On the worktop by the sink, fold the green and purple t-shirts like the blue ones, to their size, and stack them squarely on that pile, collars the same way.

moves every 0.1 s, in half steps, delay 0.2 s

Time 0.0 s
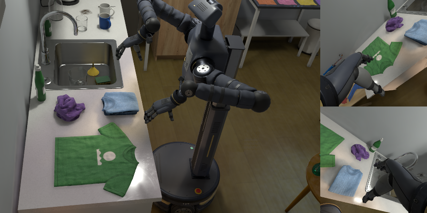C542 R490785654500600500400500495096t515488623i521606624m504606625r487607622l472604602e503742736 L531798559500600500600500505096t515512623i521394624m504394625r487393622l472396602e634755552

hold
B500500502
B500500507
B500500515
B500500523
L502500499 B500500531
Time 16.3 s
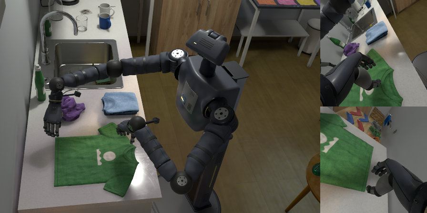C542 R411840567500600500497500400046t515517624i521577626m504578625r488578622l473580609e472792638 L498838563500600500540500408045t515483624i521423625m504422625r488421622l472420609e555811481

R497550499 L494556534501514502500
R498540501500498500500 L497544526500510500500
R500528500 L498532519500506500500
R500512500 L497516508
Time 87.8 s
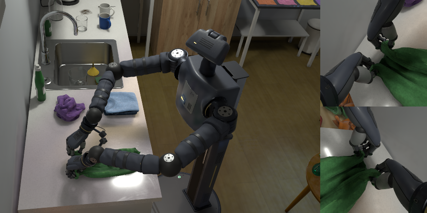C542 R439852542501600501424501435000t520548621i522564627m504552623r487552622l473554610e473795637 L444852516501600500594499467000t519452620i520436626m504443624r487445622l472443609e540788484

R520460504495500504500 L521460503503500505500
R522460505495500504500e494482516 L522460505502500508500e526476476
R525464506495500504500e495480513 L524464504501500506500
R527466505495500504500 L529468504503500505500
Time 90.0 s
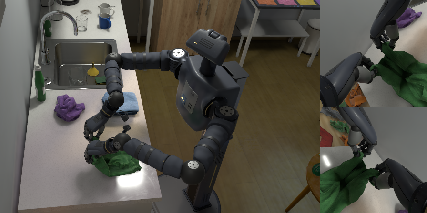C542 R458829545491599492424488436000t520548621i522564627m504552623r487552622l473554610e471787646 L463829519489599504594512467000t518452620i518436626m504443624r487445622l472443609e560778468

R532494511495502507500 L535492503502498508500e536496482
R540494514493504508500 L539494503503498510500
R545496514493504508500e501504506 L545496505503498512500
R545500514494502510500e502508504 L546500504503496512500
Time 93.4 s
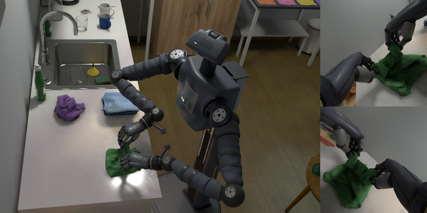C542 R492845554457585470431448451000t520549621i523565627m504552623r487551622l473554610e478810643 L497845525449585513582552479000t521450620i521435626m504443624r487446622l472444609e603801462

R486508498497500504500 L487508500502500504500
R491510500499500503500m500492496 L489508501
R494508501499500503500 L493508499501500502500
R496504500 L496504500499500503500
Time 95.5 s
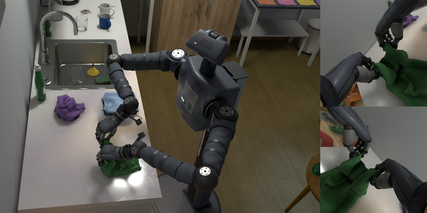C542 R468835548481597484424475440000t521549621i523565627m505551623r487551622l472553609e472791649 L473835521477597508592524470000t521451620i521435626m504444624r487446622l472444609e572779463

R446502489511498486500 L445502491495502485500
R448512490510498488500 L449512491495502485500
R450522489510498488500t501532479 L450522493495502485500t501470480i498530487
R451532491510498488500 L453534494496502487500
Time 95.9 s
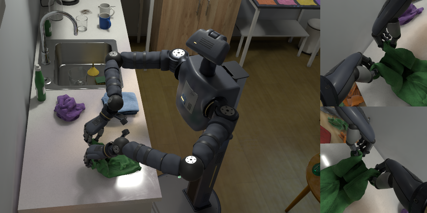C542 R456835546492599493423489437000t521549621i523565627m505551623r487551622l472553609e471786647 L461835519490599504594511468000t521451620i521436626m504444624r487446622l472444609e558773469

R454538491506498490500 L453540494495500489500l500501500
R456540492504498494500 L454540493496500493500
R458538492 L456536492e461524534
R463532493 L465532492e468520529
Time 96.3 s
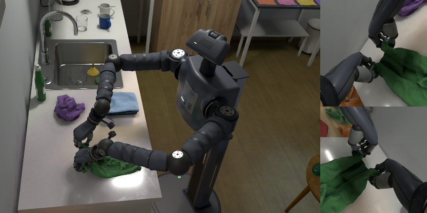C542 R446842544500600499424499435000t521549621i523565627m505551623r487551622l472553609e471787642 L451843517500600501594501466000t522451620i523436626m504445623r487446622l472445609e546777477

R471528494 L471526494
R479520497 L478522495
R484514499 L485516496
R491508500 L493506499
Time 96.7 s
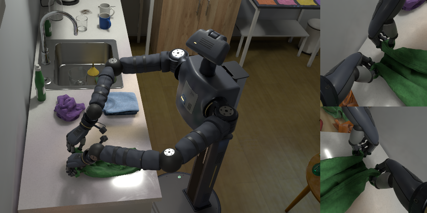C542 R438849543500600499424500435000t521549621i523565627m505551623r487551622l472553609e472790639 L443849516500600501594500466000t522451620i523436626m504446623r487446622l472445609e540781483

hold
R502500499
hold
hold
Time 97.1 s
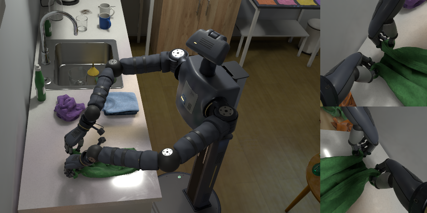C542 R437851543500600499424499435000t521549621i523565627m505551623r487551622l472553609e472791638 L442851516500600501594500466000t522451620i523436626m504446623r487446622l472445609e538783485

hold
L500500500
R503496501 L503496501
R507490501499500503500e497488504 L507490501501500502500
R512482503498500505500 L512484501501500506500
R520476504496502506500 L519478502502500508500
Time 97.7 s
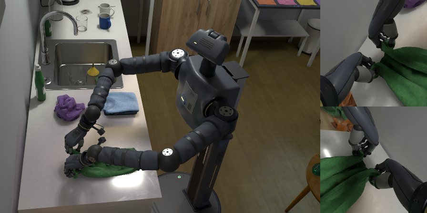C542 R437851542500600499424499435000t521549621i523565627m505551623r487551622l472553609e472791638 L442851516500600501594500466000t522451620i523436626m504446623r487446622l472445609e538783485

R525472506494502510500 L525472501503500512500
R530470507490500512500 L530468503504500513500
R536470509490500512500 L538470504505500515500
R540472509490502512500 L541472507505498515500
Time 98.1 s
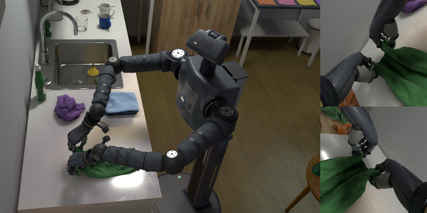C542 R440846543495600496424493436000t521549621i523565627m505551623r487551622l472553609e471789641 L445846516494600502594507466000t522451620i523436626m504446623r487446622l472445609e543780480

R542474508489502514500 L544474508508498516500
R545480509489502514500 L544478508508498516500
R546486511487502515500 L546486507507498519500r500501500
R547490510486502518500e503516516 L548490508508498521500e562524472
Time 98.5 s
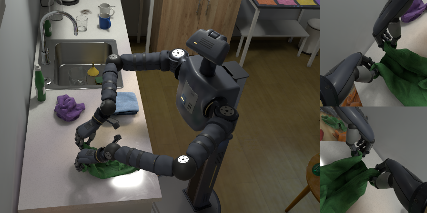C542 R448840545485598488424481438000t521549621i523565627m505551623r487551622l472553609e472790647 L453840517482598506593519468000t522451620i523436626m504446623r487446622l472445609e554778472

R548494512486504518500e506518513 L551494509508496521500e564538471
R550496511486504518500e506524508 L551496509508496521500
R550500511486504518500 L549500509506496522500
R548504512486506518500 L548504508506496522500
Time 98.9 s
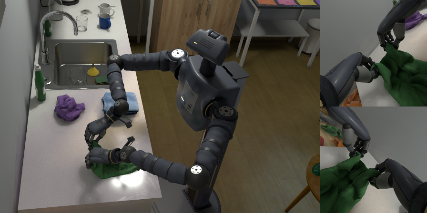C542 R456837546474594480426467441000t521549621i523565627m505552623r487551622l472553609e473794651 L461837519469595510590533471000t522451620i523435626m504446623r487447622l472445609e567783465

R546510513488506517500 L547510506506494522500m500508496
R546518513488504517500 L547516506506494522500
R546522511488504517500e515540490 L546520507506494522500
R546524511488506517500e515540486 L546522507506496522500i496531487
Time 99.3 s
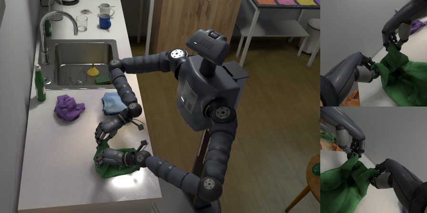C542 R466837549461588472429452448000t521549621i523565627m505552623r487551622l472553609e475801651 L472837521454588513584548476000t522450620i523435626m504446623r487447622l472445609e581797463

R543524510489508519500i497467486e516542483 L543526506503494521500
R542526508489508519500e521546479 L541528507503492521500l501501500
R537526508490506516500e520542481 L538528506505492520500
R531526509491506513500 L534528506503494516500t499471481i496532487
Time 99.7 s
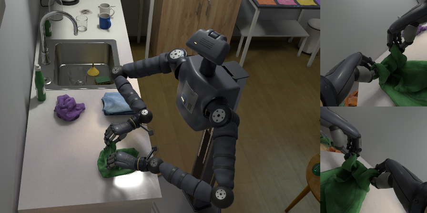C542 R477842551447578466435437457000t520549621i522565627m505552623r487551622l472553609e478810649 L482842522439578514576563482000t522450620i524435627m504450622r487447622l472445609e597812467

R524522508492506511500 L525524506502494513500
R518516505495506509500 L517518503500496509500
R510510502498504505500 L511512499501496506500r500501500
R504506500 L504506500i499533486
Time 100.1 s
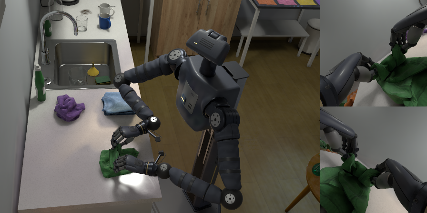C542 R484847553438569463441428464000t520550621i521566627m505552623r487551622l472553609e482819646 L489846523429569513568572487000t521449620i521434627m504450621r487447622l473446609e610825476

L502502499500500500500
L500500500
hold
hold
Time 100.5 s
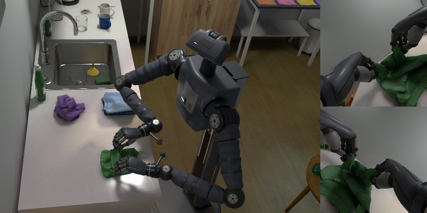C542 R485848553436567463442426466000t520550621i521566627m505552623r487551622l472553609e484821644 L490848523427567513566574489000t521449620i521434627m504450621r487448622l473446609e613829479

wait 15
R501500502
R504500503 L504500500
R506500504 L507500501
R506500504 L507500501
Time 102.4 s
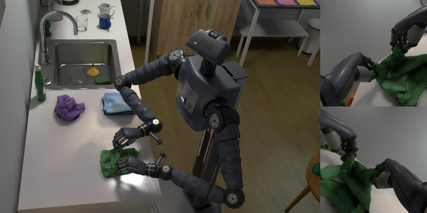C542 R485848553436567463442426466000t520550621i521566627m505552623r487551622l472553609e484821644 L490848523427567513566574488000t521449620i521434627m504450621r487448622l473446609e613829479

R508500503498498501500 L507500501
R508500503 L509500500
L507500501
R504500503 L504500500501498502500
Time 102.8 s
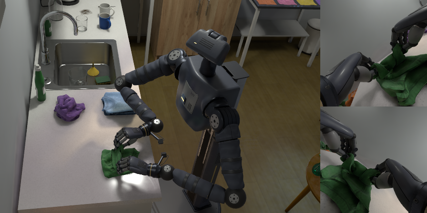C542 R487848554436567462442426466000t520550621i521566627m505552623r487551622l472553609e484821644 L492848524427567513566574488000t521449620i521434627m504450621r487448622l473446609e614829479

hold
hold
L500500500
hold
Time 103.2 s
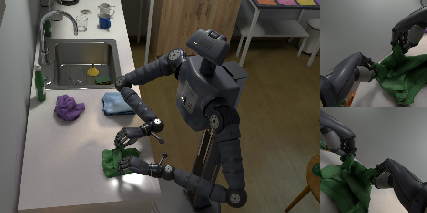C542 R487848554436567462442426466000t520550621i521566627m505552623r487551622l472553609e484822645 L493848524427567512566574489000t521449620i521434627m504450621r487448622l473446609e616829481

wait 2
Rt501529481i499468487 Lt500473482i499532487m501503499
Rt499516491i499476491m500498498r500503500l500503500 L502498499499500498500t498486492i499524492m501499501r500497500l499497500
R503496501501502497500t496495501i500488496m499505501r500507500l499507500 L502496499t495506502i500512497m500493503r500493500l500494500
Rt495485504i501494498m499508502r500509500l500507500 L503494501498500496500t494517504i501506498m500490503r500492500l499492500
R504494500503500496500t494477504i500499498m500514503r500509500l501508500 L504494500498500496500t493524504i500501498m500484503r500491500l499490500
R504494500502500495500t495483502i500498498m500509502r500505500l501505500 L504494500498502496500t494518503i500502499m500490503r500496500l500496500
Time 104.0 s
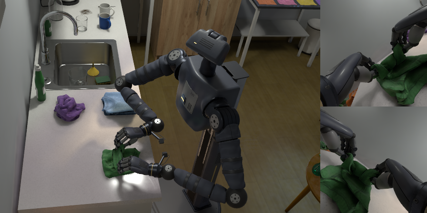C542 R487848554436568463441426466000t520547621i521564627m504553623r487555622l472557609e484822644 L493848524427568512567574489000t520452621i521436627m504447623r487444621l472442609e616828480

R504494500504500494500t498485500i500508499m500511500r500510500l500508500 L504496503499502494500t498515501i500492499m500486501r500490500l500491500
R504494500504500494500t500498500i500503501m500502500r500504500l500505500 L503494501498500492500t500503500i500496500m500496500r500495500l501496500
R504494500504500494500t501493500i500511501m500508500r500511500l500512500e494490496 L504494503498502492500t501508499i500488500m500491499r500489500l501489500
R504494500504498494500t501499500i500504500m500503500r500505500l500506500 L505494502498502492500t501501500i500496501m500500499r500496500l500496500
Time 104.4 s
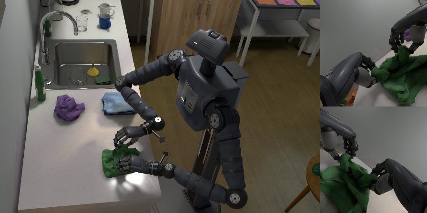C542 R488847554439571465439430464027t514524624i521565625m504568625r487566622l473566610e484821644 L494847524430571512570571487028t514475625i521435625m504431626r487434622l472432610e614824476

R504496500504498494500t501491500i500511500m500510500r500511500l500511500 L504496500500502491500t501509500i500490500m500492500r500490500l500490500
R503496501504498494500t500498500i500502500m500502500r500502500l500502500 L504498500498502492500t501503500i500497500m500497500r500496500l500496500
R501496502504498494500t500492500i500508500m500507500r500507500l500508499 L503496501t500507500i500493500m500493500r500493500l500492499
R501498502i500505500 L503498501500500496500t500505500
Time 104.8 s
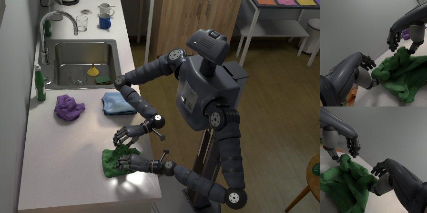C542 R489846554443575466436433462041t515519625i521575626m504575626r487576622l473577610e483820644 L495846524435575512574566486041t515481624i521425625m504425625r487424622l472423610e612819472

Lt500504500
Ll500499500
hold
hold
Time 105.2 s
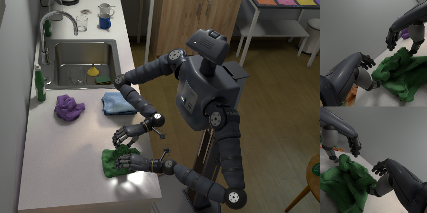C542 R490846554445576467435435461052t515513625i521580626m504580626r487581622l472583609e483819644 L495846524437577512575564486051t515486624i521420626m504420625r487420622l472417609e611817470

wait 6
R499496498503498496500m500501500r500501500 L496496502498502496500t500501500i500498500m500498500r500498500l500499500
R497492499505498491500t500497500i500503500m500504500r500503500l500503500 L494490501498502492500t500504500i500496500m500496500r500496500l500496500
R493488499507498488500t500496500i500504500m500505500r500504500l501501501 L490486498498504487500t500504500i500496500m500496500r500495500l501498500
R490486498508496485500m500503500l500503500 L490486498497504484500t500504500i500497500m500497500l500497500
R488486497512494483500t500494500i500506500m500505500r500506500l500503500 L488486499495504480500t500505500i500495500m500495500r500495500l500495500
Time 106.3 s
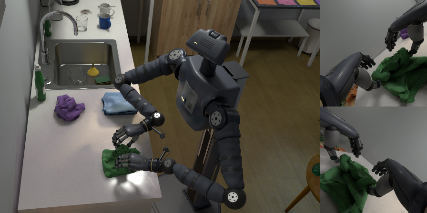C542 R490845554447579468433438459054t515513625i521581626m504581626r487582622l472584609e483818645 L495845524439578512577562485054t515488624i521418626m504418625r487418622l472415609e608815469

R488488497513494480500t500496500i500504500m500503500r500504500l500505500 L488488499495506476500i500497500m500497500r500497500l500496500
R488490497515496480500t500494500i500506500m500506500r500506500l500504499e484472503 L488490499495506476500t500506500i500494500m500494500r500494500l501498500
R489492496513496480500e485472501 L488492499493504477500t500504500i500496500m500496500r500497500l500498499
R493494495513496480500t500495500i500505500m500505500r500505500l500504499 L491496500493502477500t500505500i500495500m500495500r500495500l500496498
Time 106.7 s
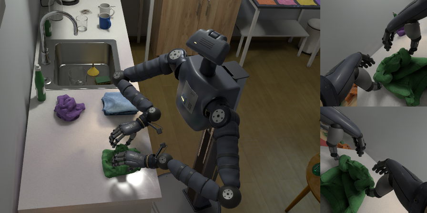C542 R488843554457586472428449453064t515508625i521587626m504586626r487587622l472588609e480814647 L493843524449585511583552481064t515493624i521414626m504414625r487413622l472410609e600806464

R496496495513498480500t500496500i500504500m500504500r500504500l500505498 L494496501494502478500t500504500i500496500m500496500l500495498e461468492
R496498497512498483500 L496500502497502479500r500497500
R496504497512500483500t500497500i500502500m500502500r500502500l500502499 L496502502495500480500t500503500i500498500m500498500r500498500l499495498
R496510497512500483500 L497510504495500480500
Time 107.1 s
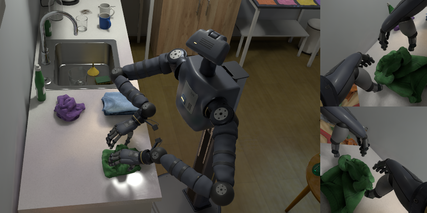C542 R486842553471594480423465446076t515502625i521592626m504592626r487593622l472593608e478809646 L491842524465593508590536476075t515498624i521408626m504408625r487408622l473409609e591799462

R498516496510500484500i500501500m500502500r500502500l499504498 L496516502495500480500i500499500m500498500r500498500
R499522498511500486500 L498524501496500482500
R499528498511500486500 L498526501497500484500
R501528497507500488500 L499528503496500487500
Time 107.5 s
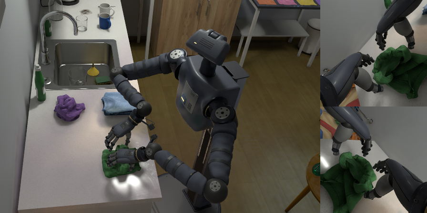C542 R486844553483598488420480444082t514498625i521595626m504594626r487595622l473594608e477808645 L491844524479598505594521475081t515502624i521405626m504406625r487405622l473405607e584796462

R501526497506500490500i500501500e501502497 L499526503497500488500i500499500l500498499
R499520498505500493500e500498496 L499520503497500490500
R499514498503500496500 L498514501
R500508500501500497500 L500508500499500498500
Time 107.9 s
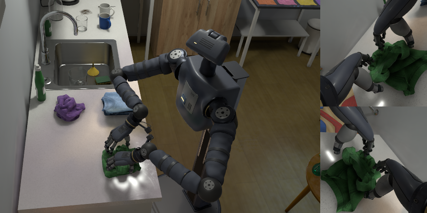C542 R487850553494600495418493443083t514498625i521596626m504596626r487596622l473593608e478809644 L492850524492600502596508474082t515502624i521405626m504404625r487404622l473405607e579797464

hold
R500500500
hold
hold
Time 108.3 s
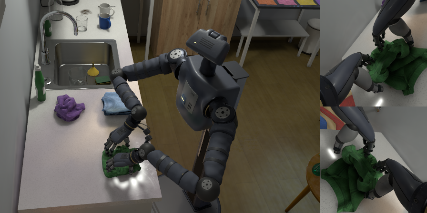C542 R486852552496600497418495443083t514498625i521596626m504596626r487596622l473593608e478809644 L491852524494600501596506474083t515502624i521404626m504404625r487404622l473405607e578797464

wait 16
R504500503502500499500 L504500503499500498500
R508500503504500498500 L508500503500500496500
R513498500505500496500 L512498503499500494500
R516498501504500494500 L517498503498500492500
